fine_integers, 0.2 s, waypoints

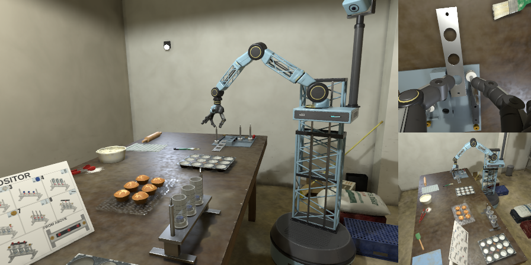R 183 -752 187, 1 -4 -100, 18 -98 4, 28, tips 0 -29 175, 30 124 158, 0 22 177, -30 123 158. Base. Camera 1960 487 566, -76 -62 -20, -62 78 -3
18255,-75223,18717,30913,2798,125,2841,0,-2946,17526,3034,12354,15755,0,2225,17705,-3034,12307,15770,0,0,0

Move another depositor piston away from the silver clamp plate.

17509,-75784,19390,31159,228,80,2977,0,-2746,17626,3034,12435,15723,0,2525,17805,-3034,12436,15635,9,0,-4
